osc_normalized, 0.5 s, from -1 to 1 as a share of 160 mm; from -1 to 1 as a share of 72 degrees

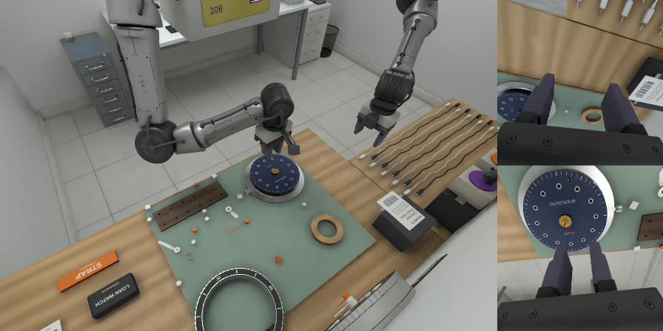R 327 -38 178, 0 0 -100, 6 -100 0, 25. L 452 247 191, 0 1 -100, 100 9 0, 60. Base. Camera 736 -409 756, -52 37 -77, 56 83 2

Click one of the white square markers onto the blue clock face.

[0.002, -0.454, 0.005, 0.000, 0.001, 0.508, 0.46, 0.000, 0.000, 0.000, 0.000, 0.000, 0.000, -0.28, 0.000, 0.000, 0.000]
